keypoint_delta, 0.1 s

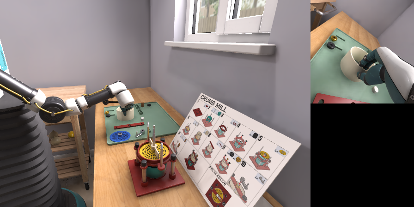R -184 425 936, -5 94 34, -13 -34 93, 0, tips 15 40 124, 24 54 125, 6 54 126, -10 40 62, -21 39 56. Base. Camera 490, 0 36 93, 100 -1 0

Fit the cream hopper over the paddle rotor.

R501463493502501501503501501t502515494i498493497m500492496r500500497l501500499 B500500500
